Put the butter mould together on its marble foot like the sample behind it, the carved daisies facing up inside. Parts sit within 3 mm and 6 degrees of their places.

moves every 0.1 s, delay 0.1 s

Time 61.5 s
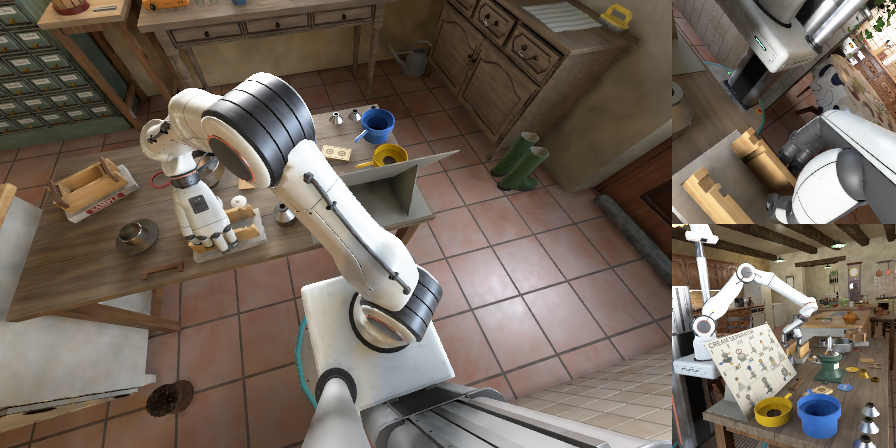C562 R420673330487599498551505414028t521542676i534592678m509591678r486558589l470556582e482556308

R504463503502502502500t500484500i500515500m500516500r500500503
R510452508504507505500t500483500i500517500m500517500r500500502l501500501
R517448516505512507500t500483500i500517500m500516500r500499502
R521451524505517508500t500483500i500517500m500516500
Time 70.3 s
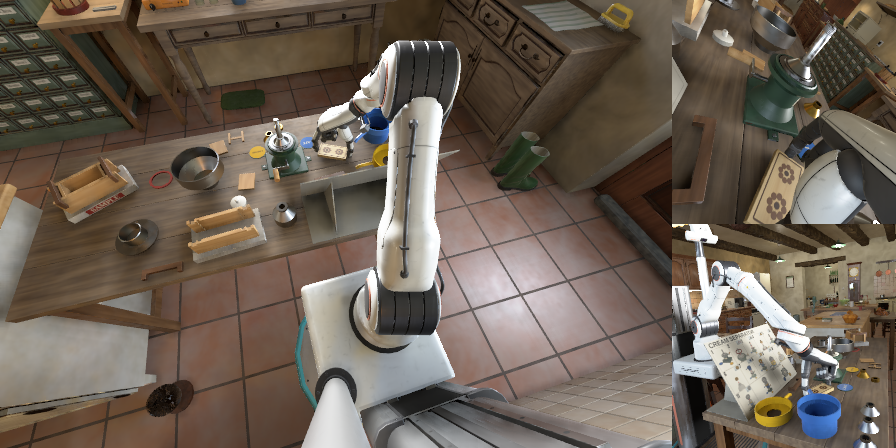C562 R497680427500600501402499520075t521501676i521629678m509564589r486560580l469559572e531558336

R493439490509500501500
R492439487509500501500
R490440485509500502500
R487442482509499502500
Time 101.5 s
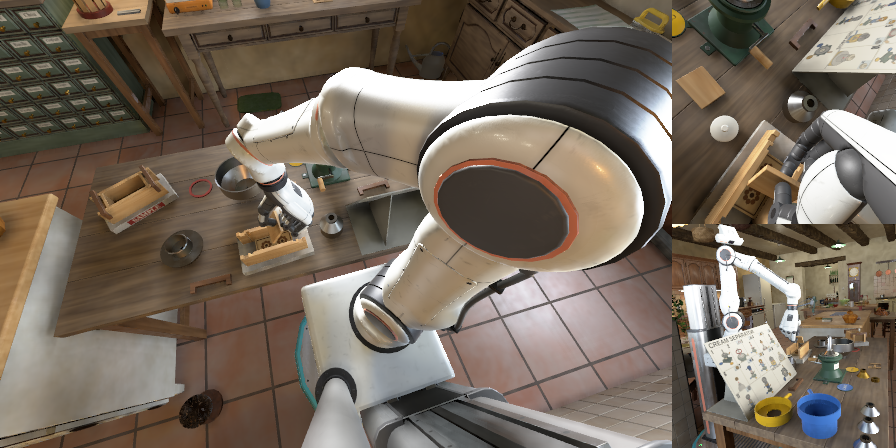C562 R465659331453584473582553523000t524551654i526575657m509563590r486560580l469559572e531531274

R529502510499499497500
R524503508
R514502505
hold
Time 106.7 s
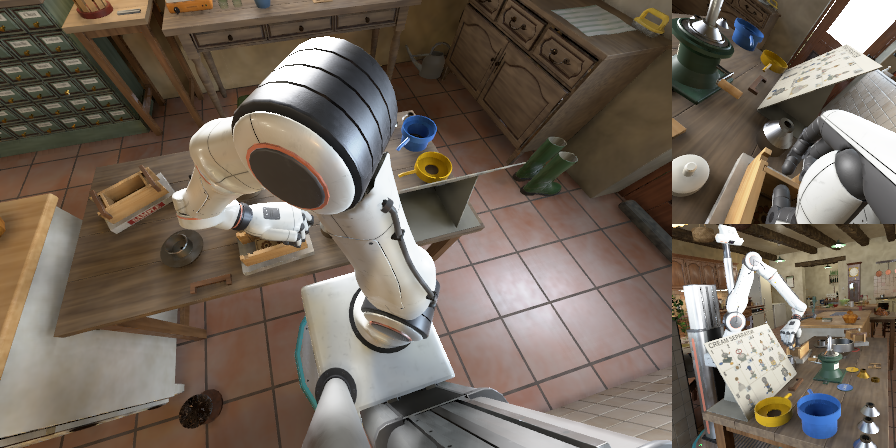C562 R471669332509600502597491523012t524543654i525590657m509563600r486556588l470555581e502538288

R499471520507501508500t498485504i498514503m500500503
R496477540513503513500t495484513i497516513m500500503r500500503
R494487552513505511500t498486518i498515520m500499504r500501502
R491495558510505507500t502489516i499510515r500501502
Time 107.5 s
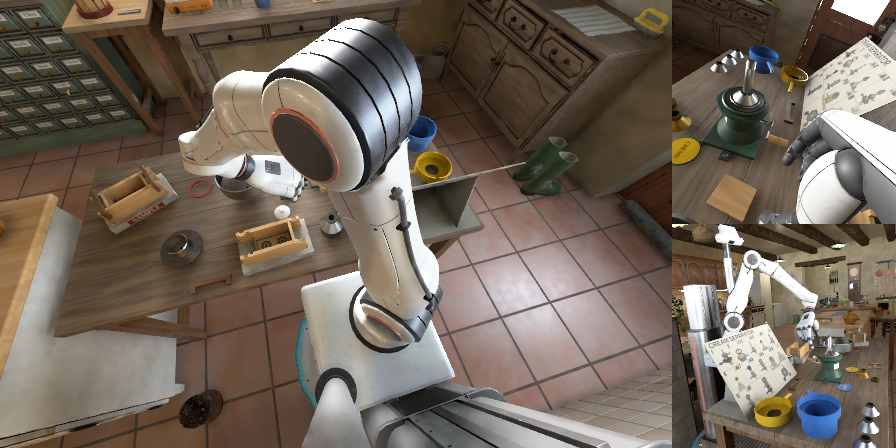C562 R463663373495596527599502512048t522520676i521615678m509562605r486557593l469555585e500541297

R494533530505501495500t499498500
R497527515503500496500
R500514505
hold
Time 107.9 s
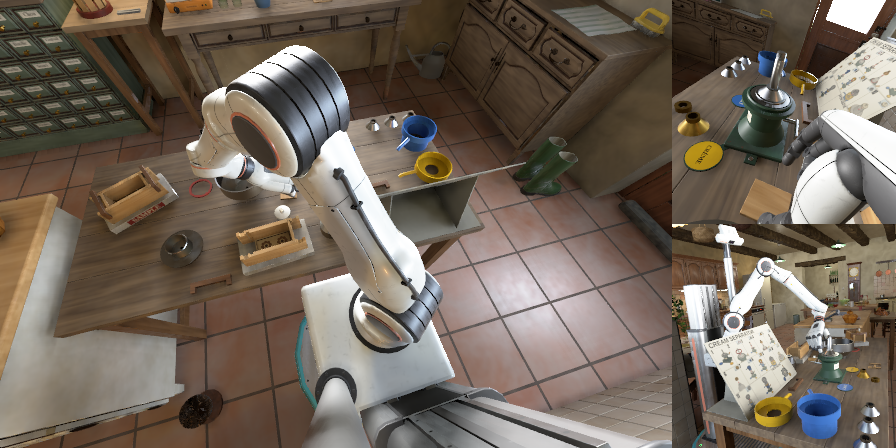C562 R462675382502595531599495511049t522518676i521615678m509562605r486557593l470555585e490549306

R501499500
hold
R500501500
R500507500
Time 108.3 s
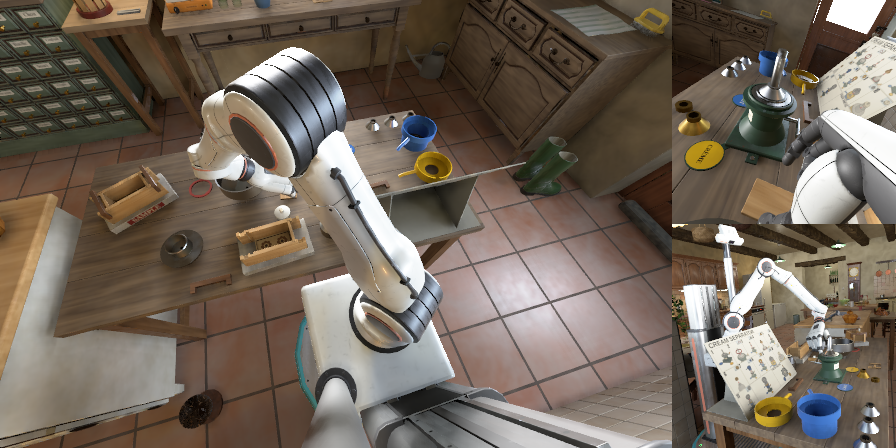C562 R461675382501595531599495511049t522518676i521615678m509562605r486557593l470555585e490549306

R500513501
R500516501
R501515501
R501512500
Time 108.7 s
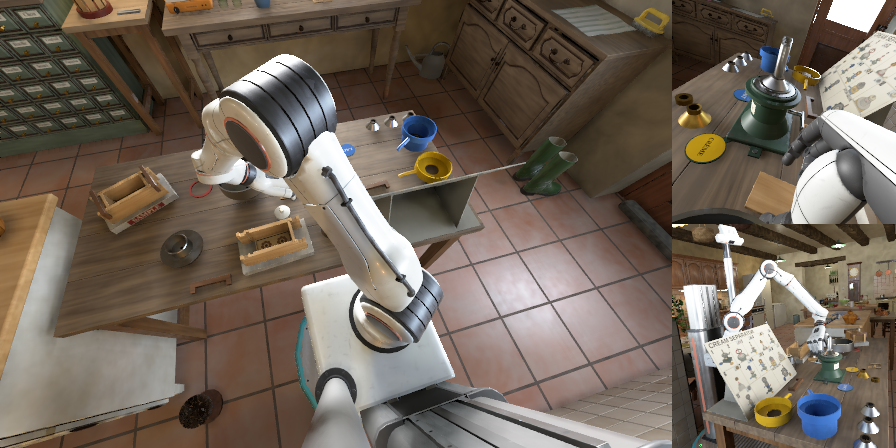C562 R461682383501595532599495511049t522518676i521615678m509562605r486557593l470555585e487552309

R501509499
R501506499
R501504499
Rt499499501
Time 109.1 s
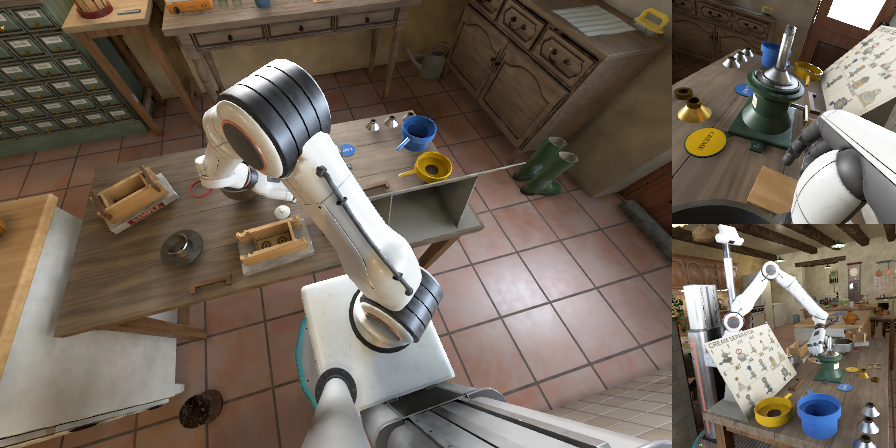C562 R461684383500595532599496511049t522519676i521615678m509562605r486557593l470555585e486553310

hold
R502503500
hold
Rt498497500
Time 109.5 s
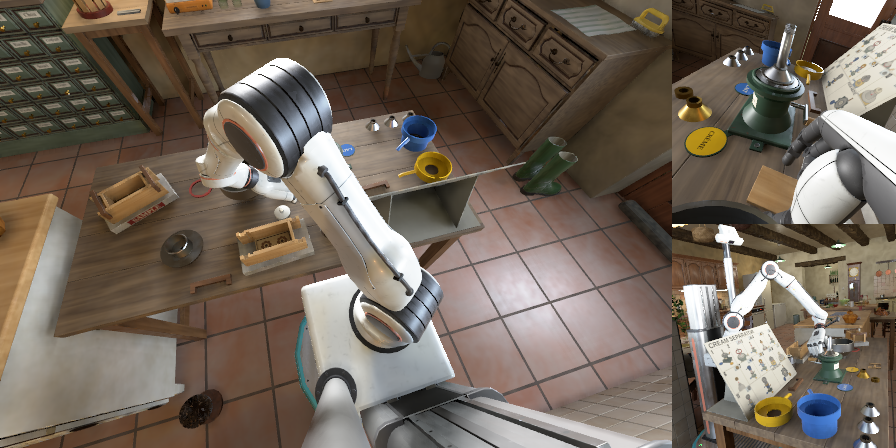C562 R461684383499595532599497511048t522519677i521615678m509562605r486557593l470555585e486553309

R503502500
R505501500
R507500500
R509500500
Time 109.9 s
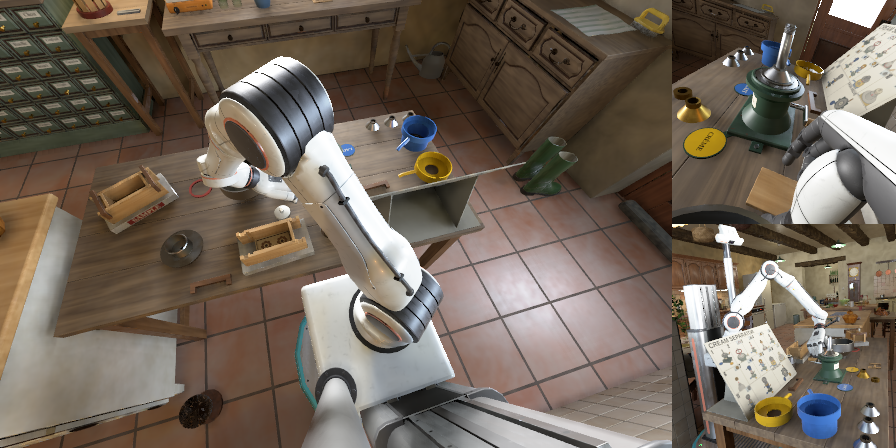C562 R462684383500595531599497511052t522515677i521615678m509562605r486557593l470555585e487553309

R511501500
R510501500t498503500
R507501500
Rt498505500
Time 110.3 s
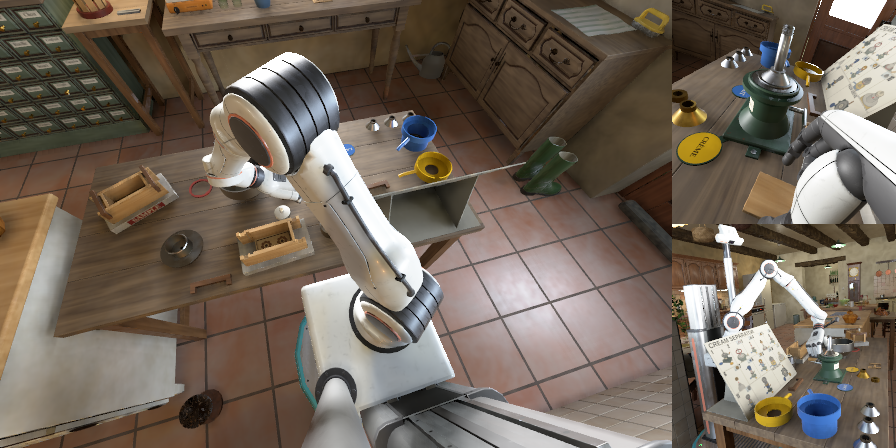C562 R465684383500595532599497511053t521514677i521615678m509562605r486557593l470555585e488552309

Rt499505500
Rt499506500
hold
Rt499506500
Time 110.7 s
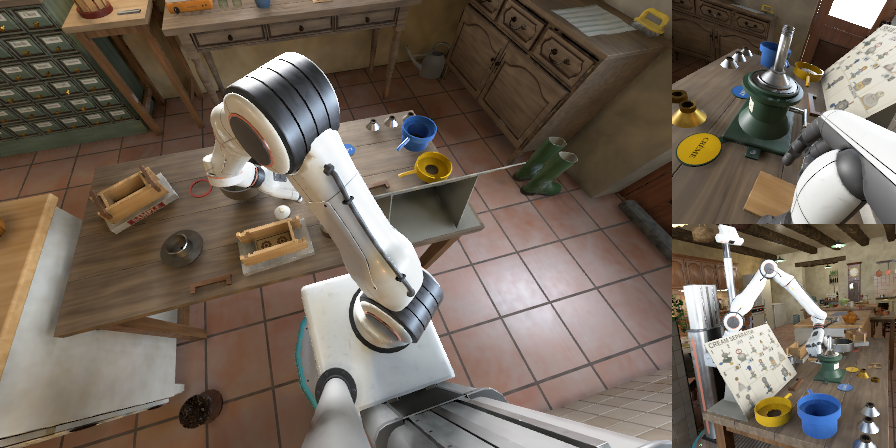C562 R465684384500595532599496511051t521516677i521615678m509562605r486557593l470555585e488552309

Rt499504500i500498499
R502497499t500505499i500493491
R501492499t501508492
R499486499498500500500t501506492i500496491
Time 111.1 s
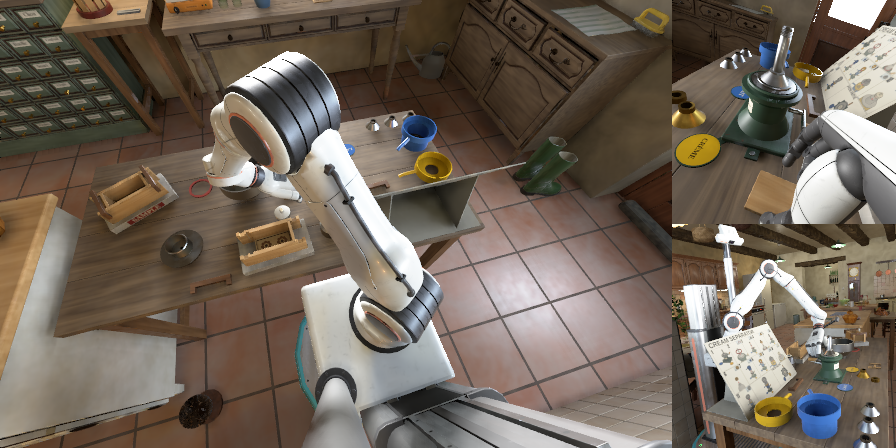C562 R465683383501595531599496511041t521523674i521608670m509562605r486557593l470555585e489551309

R499483499494500501500t500501496i500497493
R499486500488500501500t500502493
R497491500482500501500t500503497i500499501
R496494500482500500500t500506496i501496501m500500497r500500498l500500498
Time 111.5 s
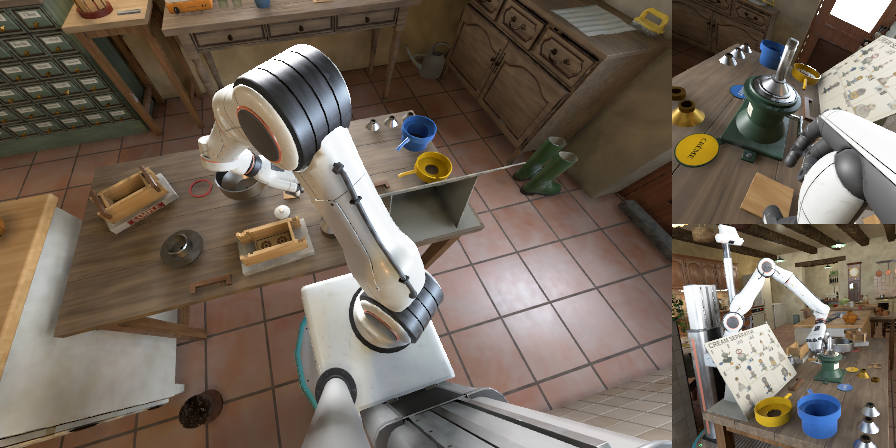C562 R464677382499599515599499511035t522527666i522605664m509562605r486557593l470555585e492550310

R498496500486499499500t499500500i500499499m500500501r500500501l500500499
R500498500492498499500t500502499i501497497m500500499r500500499l500500499
R501499499497499500500t500504500i500496498m500500496r500501496l500501497
R501500499t501499497i500503500m500500501r500500501l500500501
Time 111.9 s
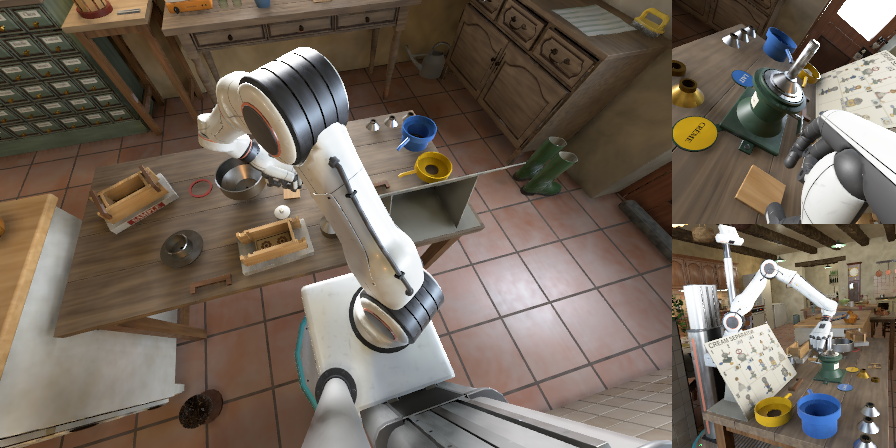C562 R463677381501600500599499513030t521530665i522601662m509562603r486557591l470556583e491552313

Rt500497497
R501499500500500500500
R500505501
R499516504500499500500
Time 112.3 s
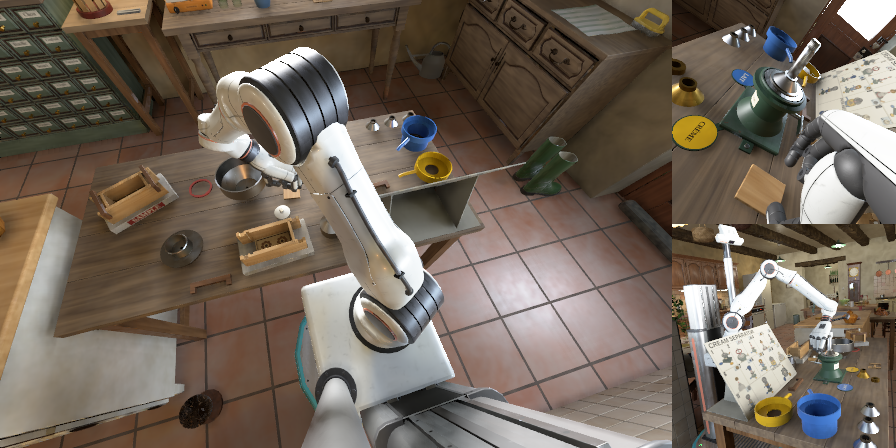C562 R463678382501600500599499513035t521528662i522605663m509562605r486557594l470555584e490553314

R499521504
R500518502
R501513500
R501510499
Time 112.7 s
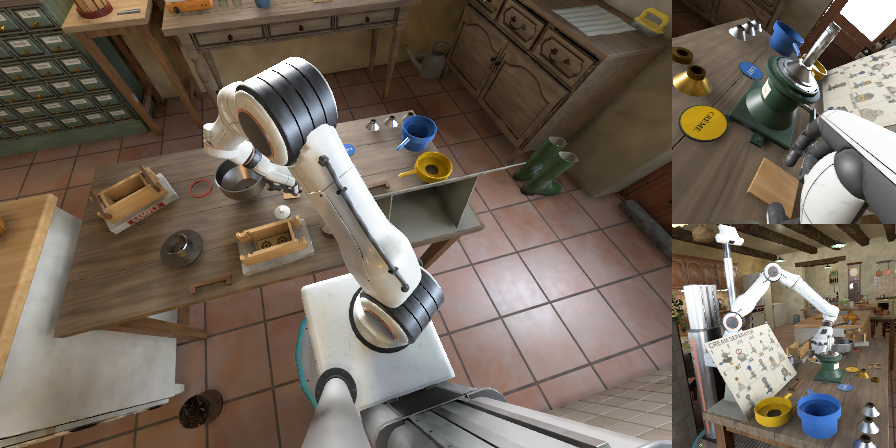C562 R462686383501600500599499513035t521528662i522605663m509562606r486557594l470555585e487557317

R501508499
R501506499
R501503499
R502502499
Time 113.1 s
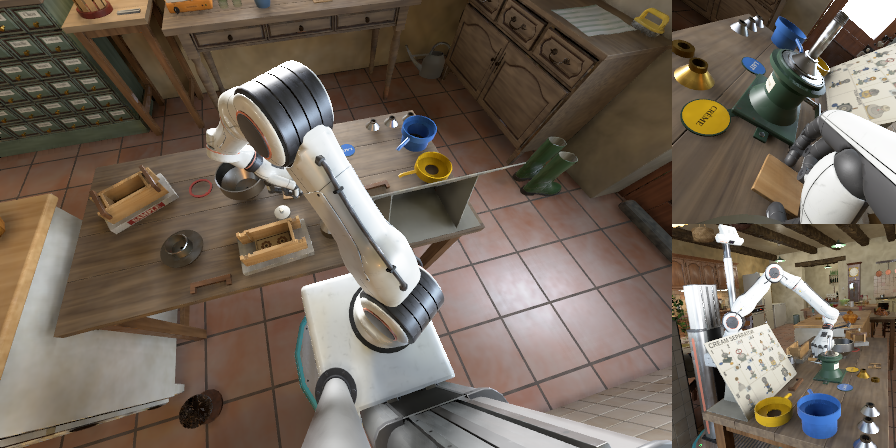C562 R462689383500600500599500513034t521528661i522605663m509562606r486557594l470555585e487558318

hold
Ri499500501
Rt501500500i500499499
Rt502506493i501493493
R502501499t503512493i502488493
Rt501505499i500501501
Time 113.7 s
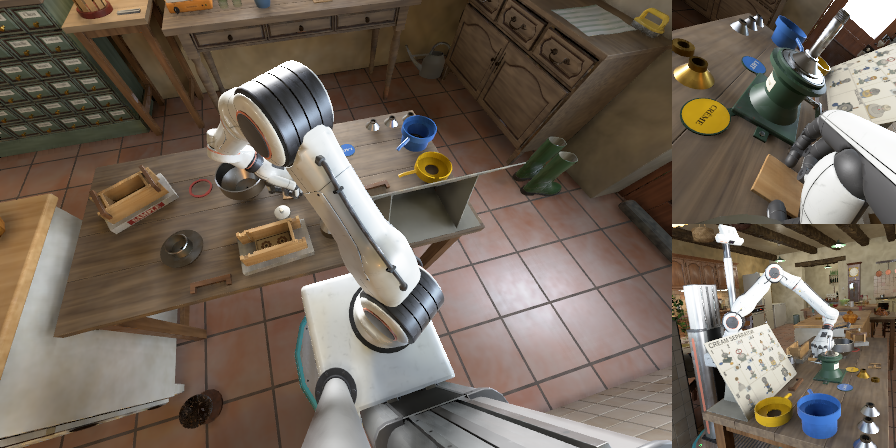C562 R462689383501600500599499514029t523532657i523602658m509562606r486557594l470555585e487558318

Rt499501503i500498502m500500498r500500498l501500499
R501498499t498502503i500496501m500500496r500500496l501501496
Rt499501500i501496498m500500495r500500496
R501499499m500500496r500501497l500501497
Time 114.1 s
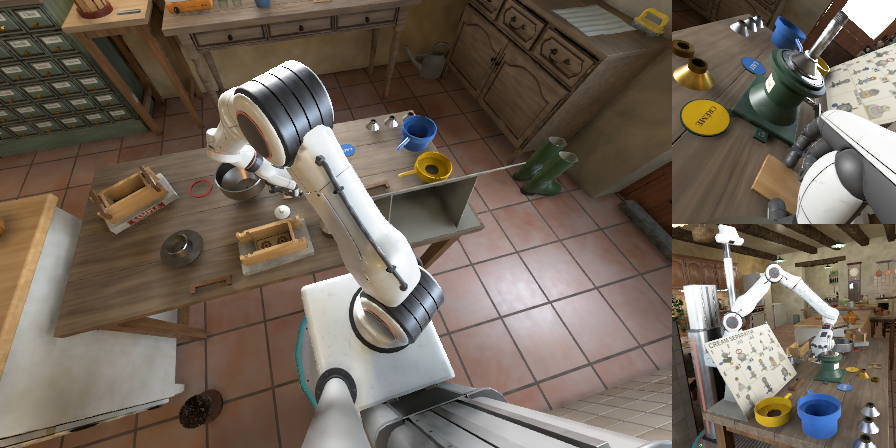C562 R462688383501600500599499513029t522532660i523601660m509562602r486557590l470556581e487558318

hold
R501498499t500504498m500500498r500501498l500500499
Rm500500498r499501498l500500498
R501498500t500505498i500496498m500500497r499501497
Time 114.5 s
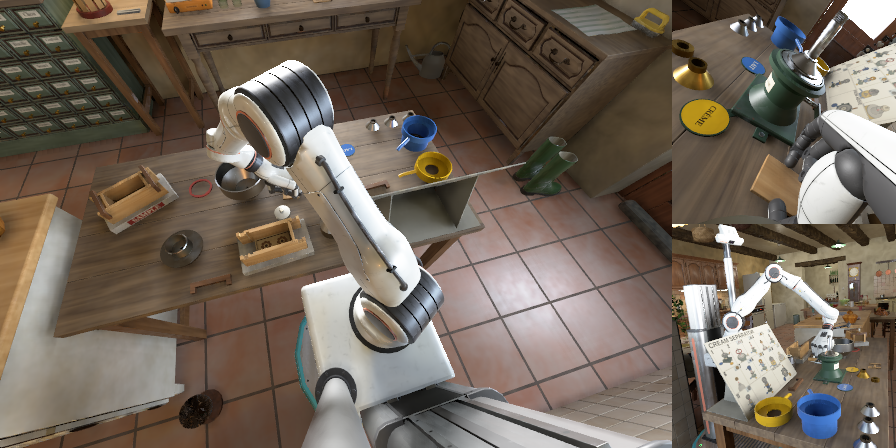C562 R462688383501600500599499513029t522531659i523601659m509562598r486558588l470557579e487558318

R501498500t501506498i501495498r500501497l500500498
Ri501494498m500501498l501501498
Rt500507498i501493498m500501498r500501498l501501498
hold
Rt500508497i501492497m500500497r499501498l500500498
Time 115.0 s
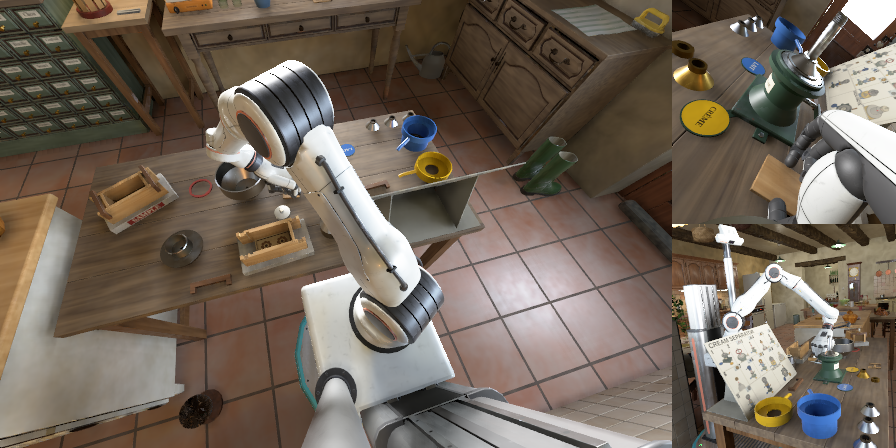C562 R462688383501600500599499513030t522531658i523601659m509563595r486559584l470558576e487558318

hold
Rt501510497i502491497m500500497r500501497l500501498
Rt501511497i502490496
R502498499m500501498r500501498l500501498
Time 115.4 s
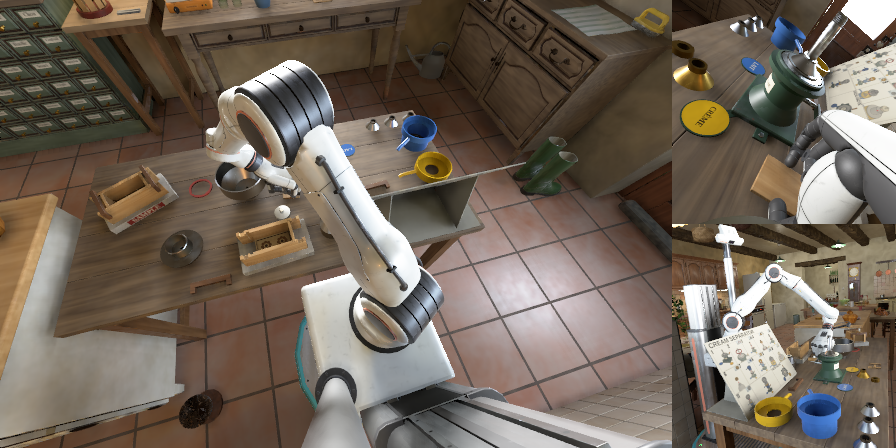C562 R462688383501600500599499513030t523531658i524601659m509563591r486560581l469559574e487558318

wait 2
R501499499
Rm500500499r500501499
hold
R501497499
R502494500
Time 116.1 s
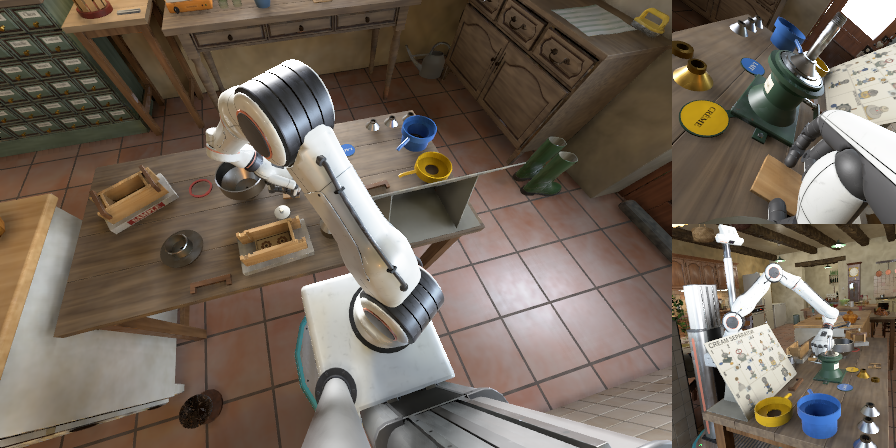C562 R462687383501600500599499513030t523531658i524601658m509564589r486561580l469559573e487558317

R506487504
R508477505501499501500
R505462498504500504500
R500450488507500506500
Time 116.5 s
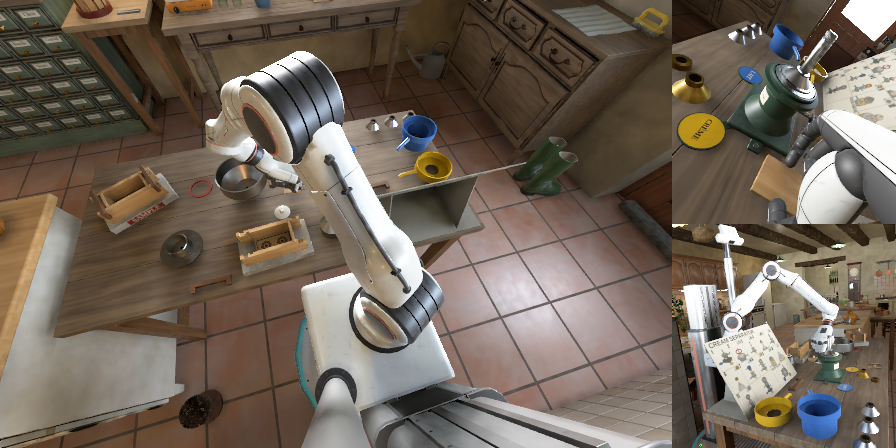C562 R464677383498600503599502514030t523531658i524601658m509564589r486561580l469559572e493551313

R495451477508500506500
R491459467508500506500
R487478456506499505500
R484493448504497503500
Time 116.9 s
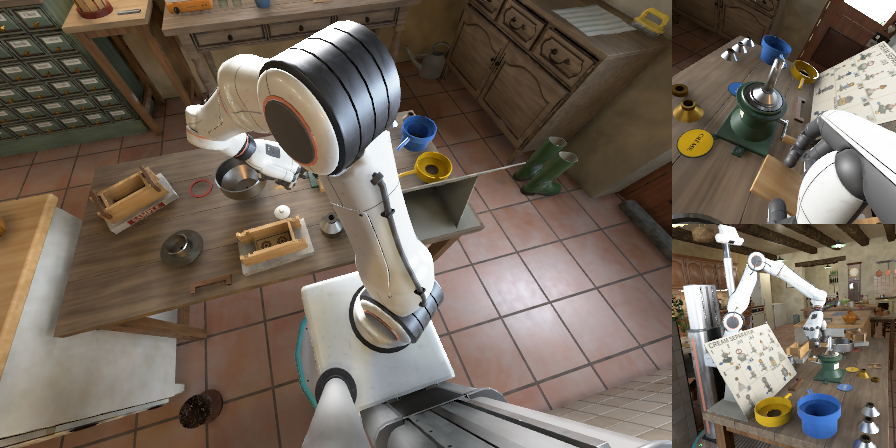C562 R460660371488598515598509516030t523531658i524601658m509564589r486561580l469559572e503539297

R483501445502496503500
R483501445500496503500
R483500446497494500500
R482500447494493497500
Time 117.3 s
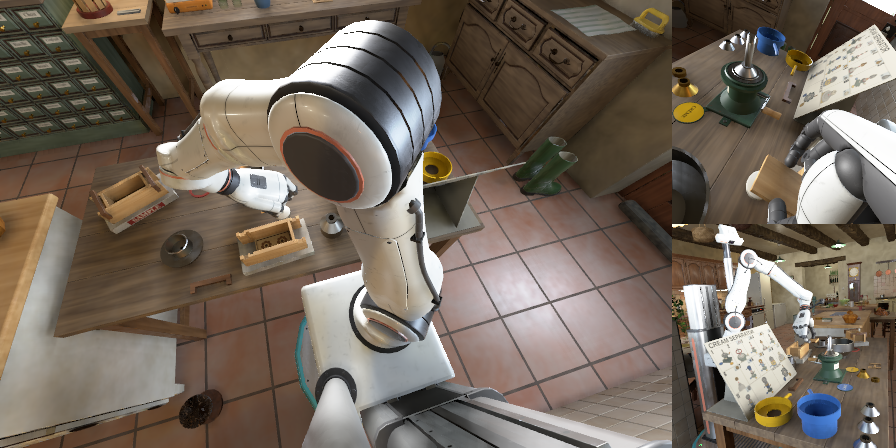C562 R452660347485598516597511523030t523531658i524601658m509564589r486561580l469559572e506536287

R480503448491493493500
R480505451490492489500
R484505462491494490500
R490503474494497493500
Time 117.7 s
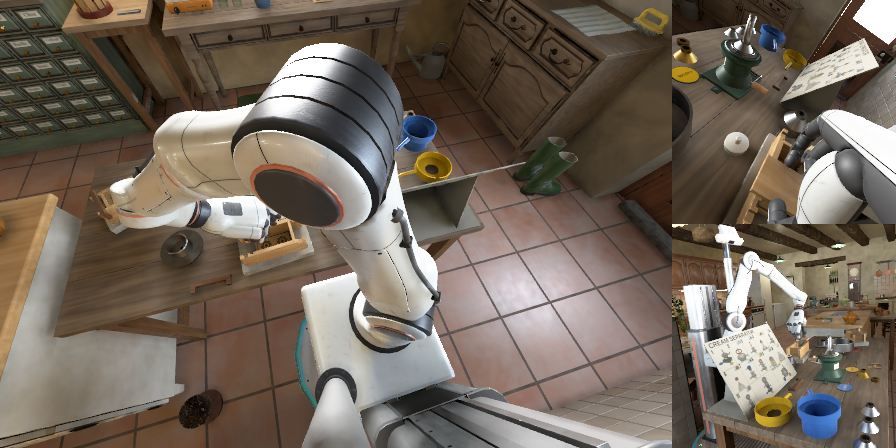C562 R445662326497600504595501532030t523531658i524601658m509564589r486561580l469559572e498539284

R496501487496498496500
R499501497
hold
R500500500499500501500
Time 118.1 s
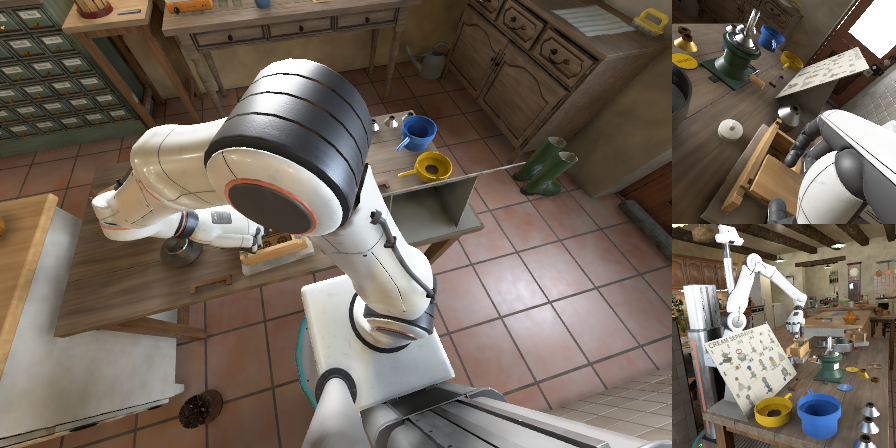C562 R443662323501600501594499533030t523531658i524601658m509564589r486561580l469559572e495540284

hold
R501501500
R502508501500501500500
R502513502500502500500
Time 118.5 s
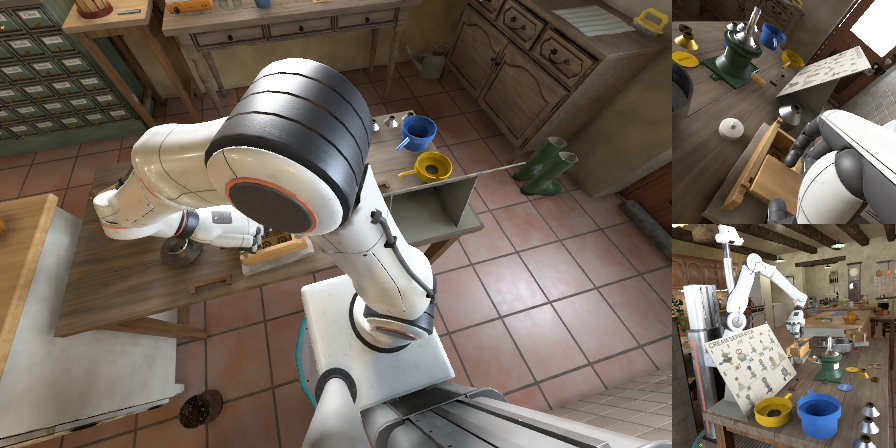C562 R443664323500600501595499533030t523531658i524601658m509564589r486561580l469559572e495540284

R501511501
R501507500
R501503500
R501501500
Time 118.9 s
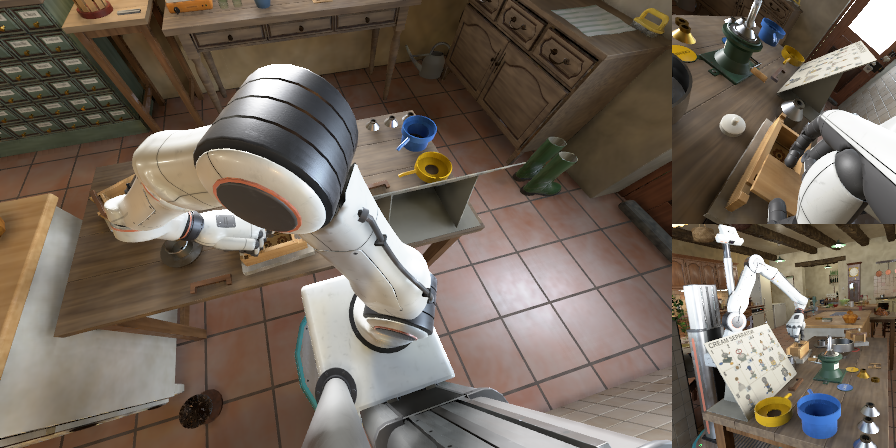C562 R443668323500600500595499532030t523531658i524601658m509564589r486561580l469559572e493541285

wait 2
Rt501508498i500493498
Rt500502499i500498499
Rt500499501i500501501
Rt499499501i500501503
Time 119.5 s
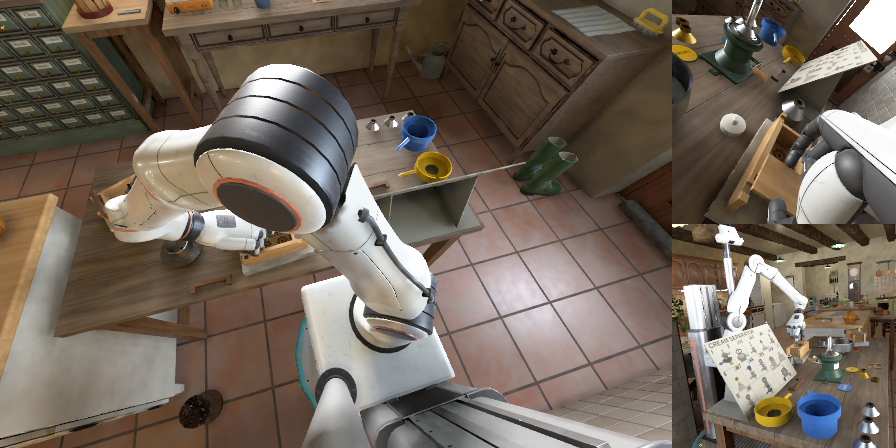C562 R443668323500600500595500532032t523530658i523602660m509564589r486561580l469559572e493541285

Rt499498504i499502505
Rt498498506i499502506
Rt501497506i500503506
Rt502497505i500502505
Rt499499503
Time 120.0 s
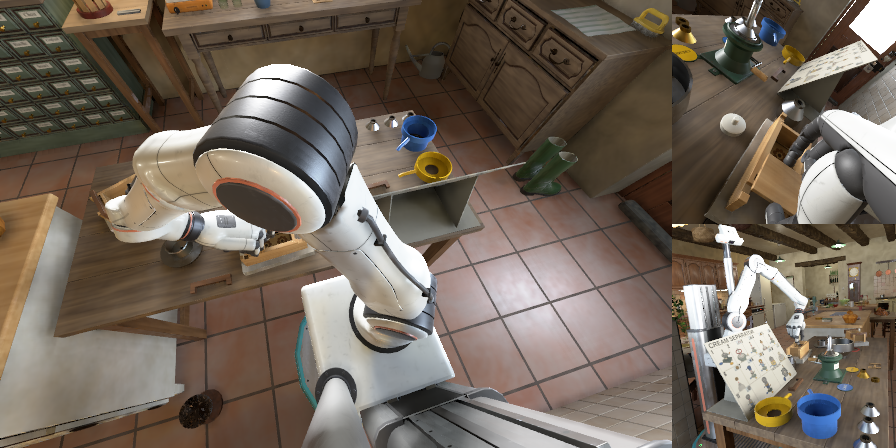C562 R443668323500600500595500532038t523526666i522606668m509564589r486561580l469559572e493541285

Rt498500501i499500500m500499505r500499502l500499502
R501499501499500501500t498500499m500498510r500497508l500499505
R502494502497499507500m500498511r500498505l501498505
R504490502495498514500t500499499i500501499m500500508r500496506l502496505
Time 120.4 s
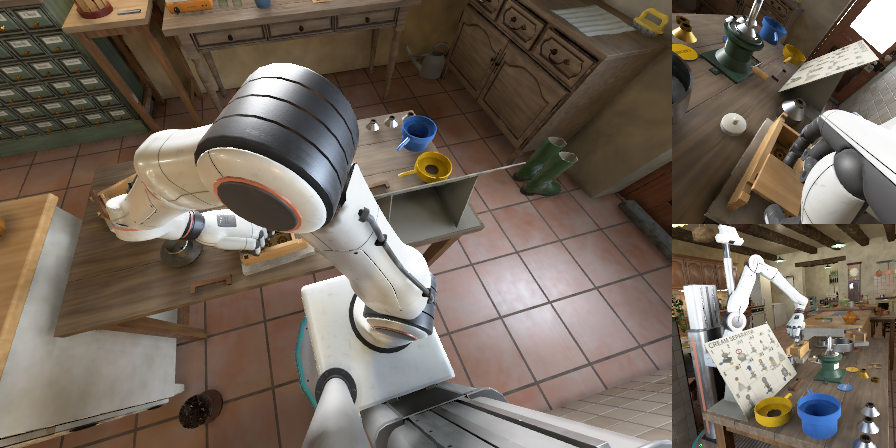C562 R443667323496600498595504532037t521526666i522606668m509562599r486559586l469558577e496540285

R506492502495499517500m500500505r500497505l502498505
R507497502494500517500m500500503l501498504
R507502502494500517500m500500502r500500503l500500503
R506504502494500516500r500501502l500500502
